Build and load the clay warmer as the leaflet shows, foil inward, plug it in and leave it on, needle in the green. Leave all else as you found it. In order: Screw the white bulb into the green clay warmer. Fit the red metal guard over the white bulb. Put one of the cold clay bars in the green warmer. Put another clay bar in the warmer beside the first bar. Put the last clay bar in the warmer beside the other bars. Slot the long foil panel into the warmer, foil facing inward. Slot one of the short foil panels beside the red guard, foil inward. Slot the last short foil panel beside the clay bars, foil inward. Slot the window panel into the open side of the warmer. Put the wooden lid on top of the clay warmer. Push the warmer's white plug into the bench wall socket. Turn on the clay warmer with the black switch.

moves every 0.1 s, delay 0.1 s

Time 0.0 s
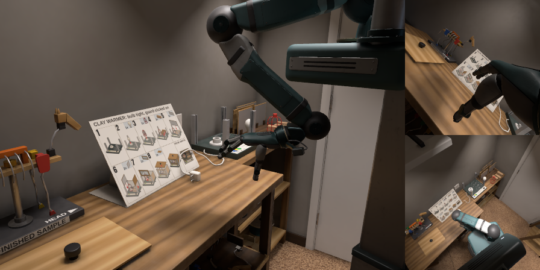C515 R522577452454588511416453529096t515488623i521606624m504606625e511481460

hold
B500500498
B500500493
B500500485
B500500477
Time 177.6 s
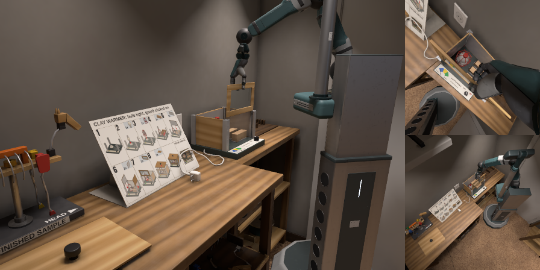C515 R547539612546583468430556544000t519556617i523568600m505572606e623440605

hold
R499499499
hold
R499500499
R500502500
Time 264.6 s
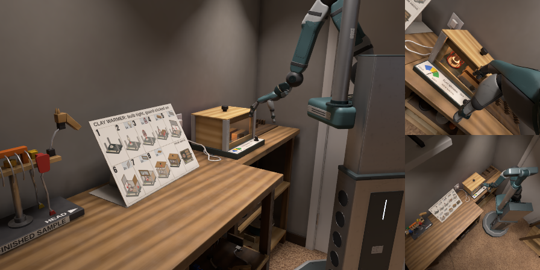C515 R569574605490599506416488552096t515487623i521606624m504606626e625443575

hold
hold
hold
hold
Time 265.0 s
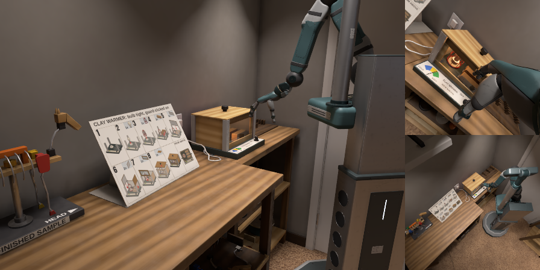C515 R569574605490599506416488552096t515487623i521606624m504606626e625443575

hold
hold
hold
hold
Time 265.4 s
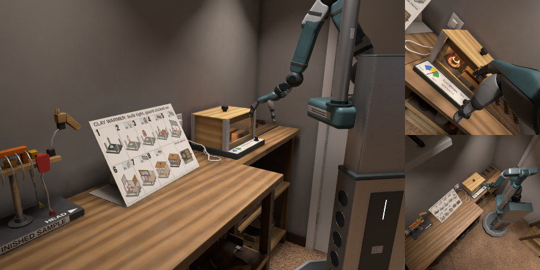C515 R569574605490599506416488552096t515487623i521606624m504606626e625443575

hold
hold
hold
hold
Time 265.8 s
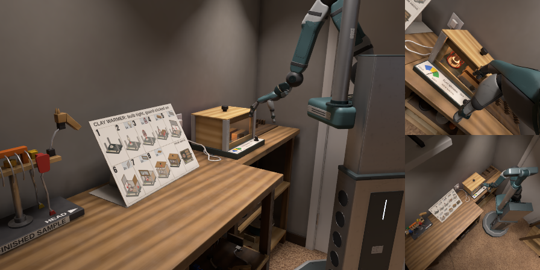C515 R569574605490599506416488552096t515487623i521606624m504606626e625443575

hold
hold
hold
hold
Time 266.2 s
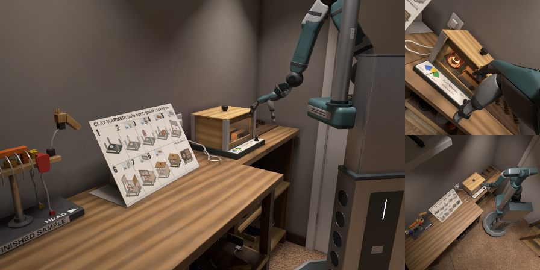C515 R569574605490599506416488552096t515487623i521606624m504606626e625443575

hold
hold
hold
hold
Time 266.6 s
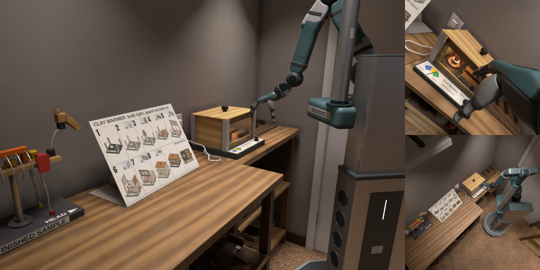C515 R569574605490599506416488552096t515487623i521606624m504606626e625443575

hold
hold
hold
hold
